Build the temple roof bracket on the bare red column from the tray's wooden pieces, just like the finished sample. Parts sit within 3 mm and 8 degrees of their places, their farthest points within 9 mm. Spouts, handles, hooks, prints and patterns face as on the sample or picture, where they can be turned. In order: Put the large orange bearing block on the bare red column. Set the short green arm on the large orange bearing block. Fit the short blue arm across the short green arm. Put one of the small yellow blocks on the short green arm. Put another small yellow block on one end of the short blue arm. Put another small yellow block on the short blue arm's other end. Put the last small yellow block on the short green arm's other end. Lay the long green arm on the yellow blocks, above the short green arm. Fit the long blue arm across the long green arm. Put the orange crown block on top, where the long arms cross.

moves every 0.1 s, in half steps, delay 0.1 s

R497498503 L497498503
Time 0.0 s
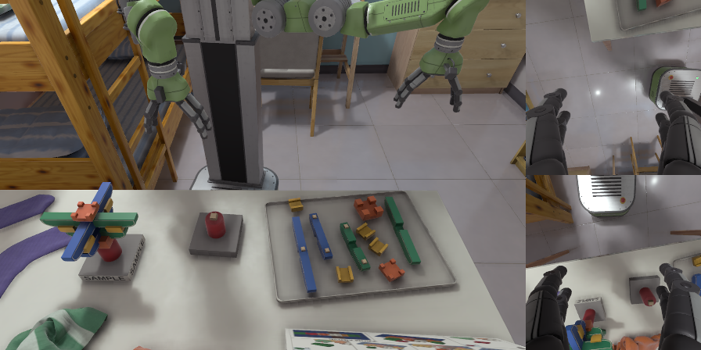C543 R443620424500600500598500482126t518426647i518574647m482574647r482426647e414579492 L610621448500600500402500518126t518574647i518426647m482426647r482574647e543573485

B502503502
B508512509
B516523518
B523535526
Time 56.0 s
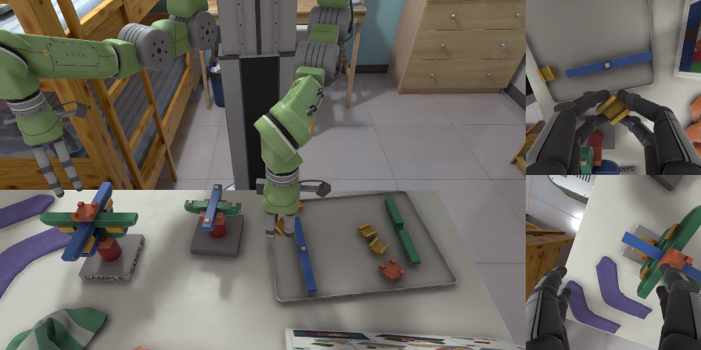C543 R389618385501600500544500410126t518426647i518574647m482574647r482426647e427578449 L505641360501600500490500401008t519512645i518487646m482487646r482513646e529585434

L439474524501462501500
L439476524501462501500
L438478525500462500500
L438480525500462500500e470488503
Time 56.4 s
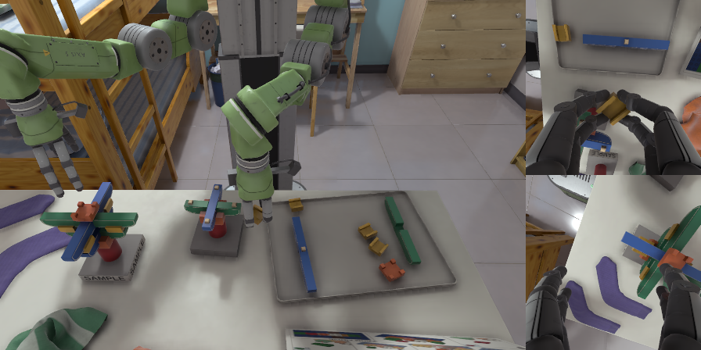C543 R389618385501600500544500410126t518426647i518574647m482574647r482426647e427578449 L492636365500600501518501402008t519512645i518487646m482487646r482513646e524584435

L435480525500462500500
L435484525501462501500
L436488527501462501500
L431490527499462501500
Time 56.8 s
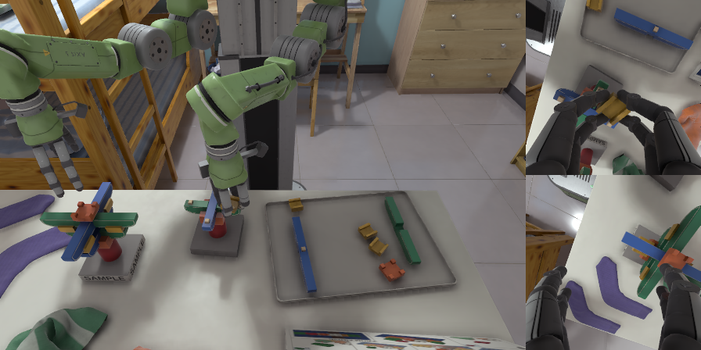C543 R389619385501600500544500410126t518426647i518574647m482574647r482426647e428578449 L478633370500600501544501410008t519512645i518487646m482487646r482513646e517582436

L424494529499464501500
L418500532500474500500
L421504532501486501500
L441512525
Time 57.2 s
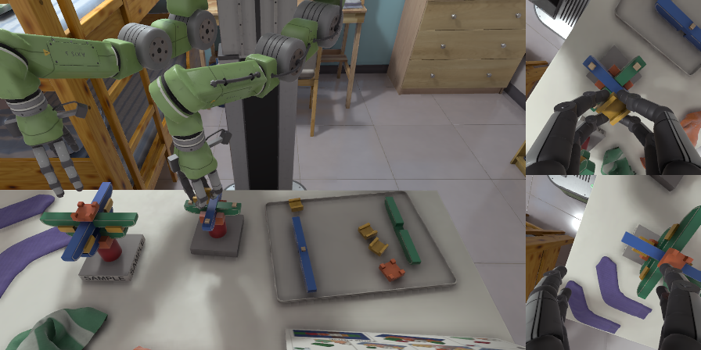C543 R389618385500600500544500410126t518426647i518574647m482574647r482426647e428578449 L461633376501600501563500422008t519512645i518487646m482487646r482513646e509581437

L465518515
L486514509499500501500
L499504504
hold
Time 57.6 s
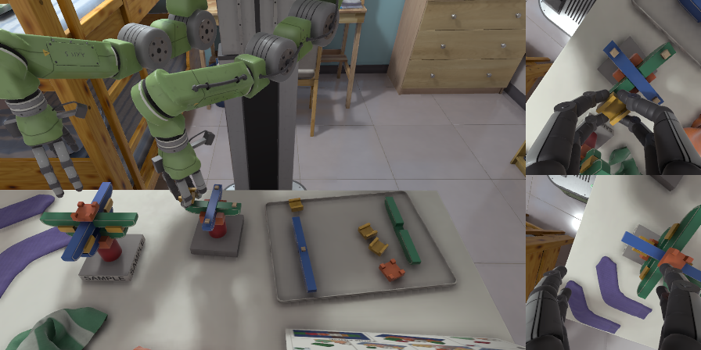C543 R389618385501600500544500410126t518426647i518574647m482574647r482426647e428578449 L454636379500600501564501423008t519512645i518487646m482487646r482513646e504581437

hold
hold
hold
L502504504
L503510505501502499500
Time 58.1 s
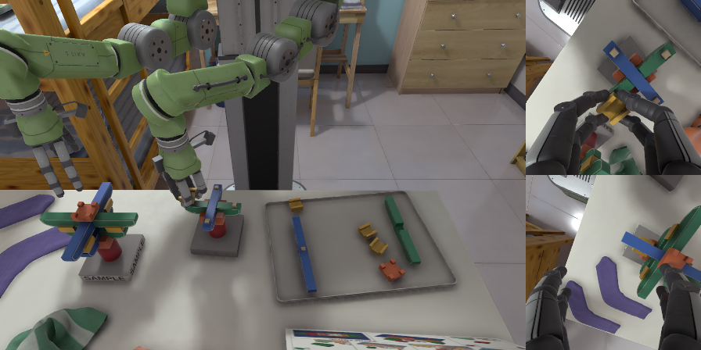C543 R389618385501600500544500410126t518426647i518574647m482574647r482426647e428578449 L454636379500600501564501423008t519512645i518487646m482487646r482513646e504581437

L503512505
L503510503
L503512503
L503510503
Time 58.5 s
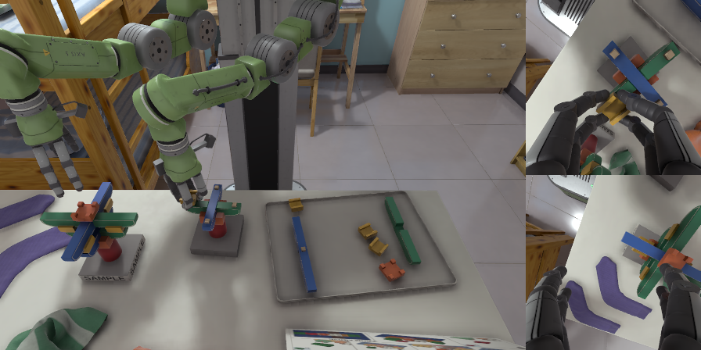C543 R389618385501600500544500410126t518426647i518574647m482574647r482426647e428578449 L454638379501600502563501422008t519512645i518487646m482487646r482513646e504582437

L503506503
L503504503
hold
Li501515494m501516493r501484494
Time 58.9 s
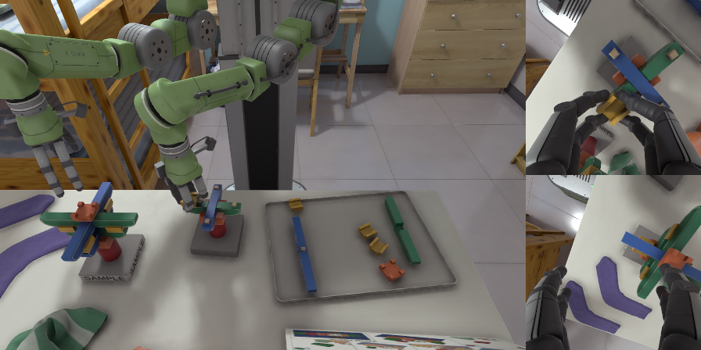C543 R389618385501600500544500410126t518426647i518574647m482574647r482426647e428578449 L454640379500600501563501423008t519512645i518487646m482487645r482513646e504583437

Lt499493497i501512495m501512495r501488495
Lt500498500i500504499m500504499r500496499
L503502503t500501500i500499500m500499500r500501500
Lt500501500i500499500m500499500r500501500
Lt500502500i500499500m500499500r500502500
Lt500503500i500498500m500498500r500502500
Lt500507500i500494500m500494500r500506500
Lt500510501i500492500m500492500r500508500
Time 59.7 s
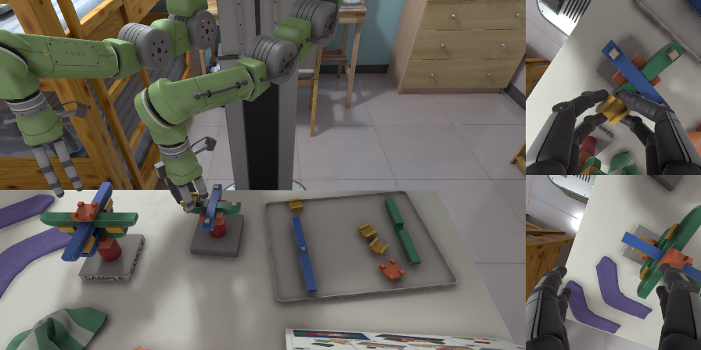C543 R389618385501600500544500410126t518426647i518574647m482574647r482426647e428578449 L454640379500600501563501423013t519514645i518485646m482484646r482515646e504583437

Lt499511501m500493500
Lt499511502m500497500
L501496501t499509502
L501474501t500507502
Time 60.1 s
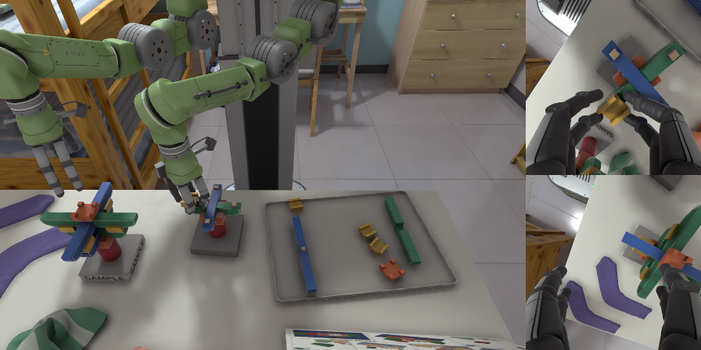C543 R389618385501600500544500410126t518426647i518574647m482574647r482426647e428578449 L454640379501600501563501423028t518522645i518477646m482477646r482523646e504583437

L510452501t500502501i500502500m500502500r500498500
L541446496499498501500t500496500
L575458494500492500500t500494500
L600478493500486500500t500494500
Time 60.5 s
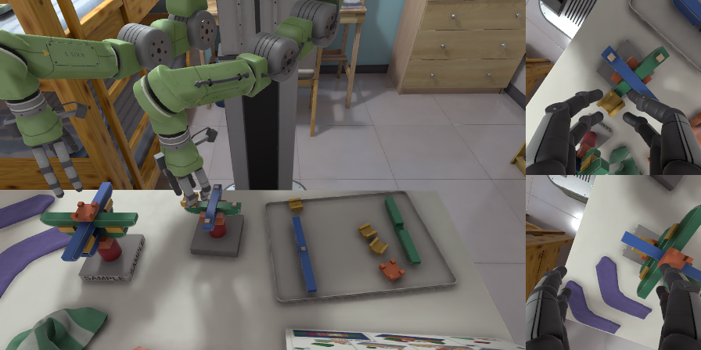C543 R389619385501600500544500410126t518426647i518574647m482574647r482426647e428578449 L457632378500600501564501423033t518527647i518478646m482478646r482522646e506581438

L610496491500480500500t500496499i500505499m500505499r500495499
L611512489501476499500t500498500i500500501m500500501r500500501
L610518488501472499500
L608524489500472497500i500498501m500498501r500502501
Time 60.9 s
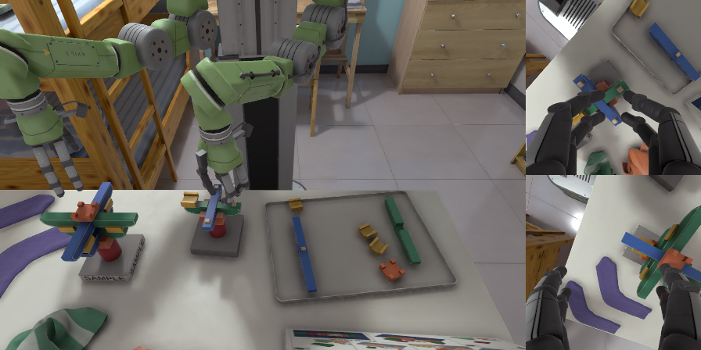C543 R389618385501600500544500410126t518426647i518574647m482574647r482426647e428578449 L479631376499600501573501432024t518521646i518481646m482481646r482519646e518586440

L610530491500472497500e550524513
L607532491500472497500e546522511
L607534491500472500500e546520511
L607534491500472500500
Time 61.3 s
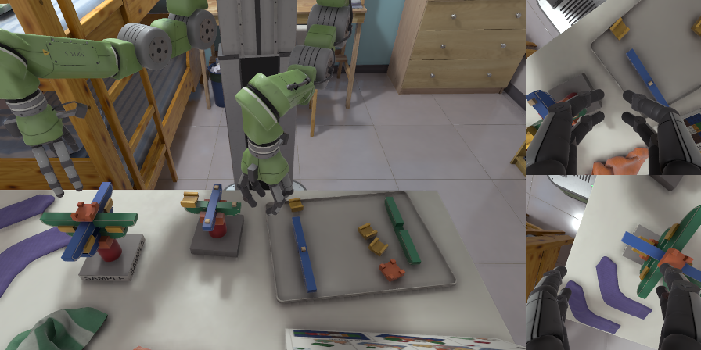C543 R389618385501600500544500410126t518426647i518574647m482574647r482426647e427577449 L501637373500600501586500448025t518521647i518479647m482479647r482521647e529591443

L606534489499472499500
L604534491499472499500
L607536491499474499500
L606534489499474499500
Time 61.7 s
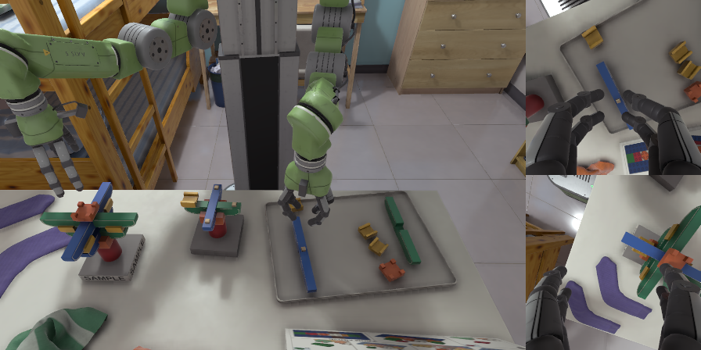C543 R389618385501600500544500410126t518426647i518574647m482574647r482426647e427577449 L523644371500600501594500467025t518521647i518479647m482479647r482521647e538596445

L606534489499472499500
L606534489499472499500
L604534491499474499500
L596530491500480500500
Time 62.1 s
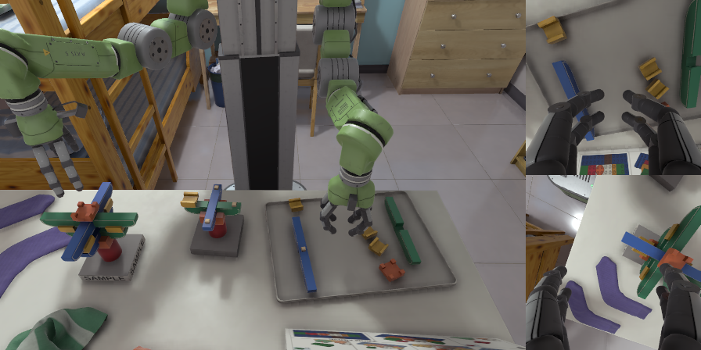C543 R389618385501600500544500410126t518426647i518574647m482574647r482426647e427577449 L545652368500600500599500486025t518521647i518479647m482479647r482521647e546599445

L587528492500486500500
L569522494499492499500
L549516498
L527506500
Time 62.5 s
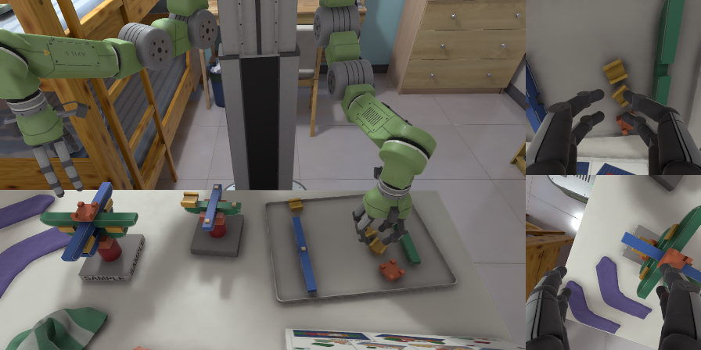C543 R389618385501600500544500410126t518426647i518574647m482574647r482426647e427577449 L563658366499600500600501498025t518521647i518479647m482479647r482521647e553600442

hold
hold
hold
hold
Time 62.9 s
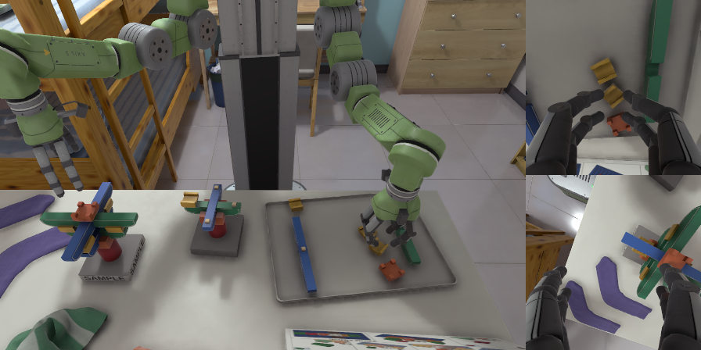C543 R389618385501600500544500410126t518426647i518574647m482574647r482426647e427577449 L567659365500600500600500498025t518521647i518479647m482479647r482521647e554600442

hold
L499498501
hold
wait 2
L501522501500498500500
